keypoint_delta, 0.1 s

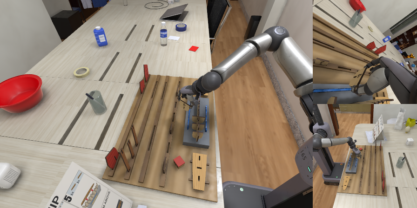R 107 572 541, 1 100 0, -69 1 73, 37, tips 13 6 104, 12 74 105, 5 38 53, -8 35 47. Base. Camera 711, -4 73 69, 100 5 0

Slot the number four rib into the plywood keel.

R512495497498500521504500479t500512500i501489500m500500501r500500500
